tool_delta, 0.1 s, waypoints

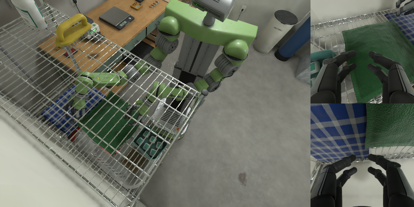R -410 893 377, -41 78 -47, 76 0 -65, 28, tips 18 -22 147, 18 22 147, -18 22 147, -18 -22 147. L -84 886 364, -61 68 -41, -56 0 83, 28, tips 18 22 147, 18 -22 146, -18 -22 147, -18 22 147. Camera 2078, 6 88 47, 100 -7 0

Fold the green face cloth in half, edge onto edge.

R502507500501500502499t500500500i500501500m500501500r500499500 L526489516503502497499t500500499i500500500m500501500r500500500
